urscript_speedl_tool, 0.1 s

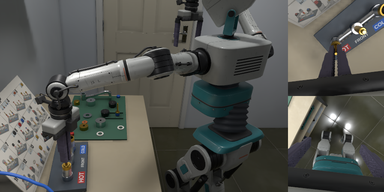R 243 323 1299, 0 100 0, 86 0 51, 128. L -230 572 654, 0 100 0, 33 0 94, 7. Base. Camera 685, 3 45 89, 100 -6 0

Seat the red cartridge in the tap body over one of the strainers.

speedl(in_tool([0.000, 0.000, 0.000, 0.00, 0.00, 0.00]), a=5) # right
rq_move(0) # right
speedl(in_tool([0.000, 0.000, 0.000, 0.00, 0.00, 0.00]), a=5) # left
rq_move(220) # left
set_base([0.000, 0.000, 0.00])
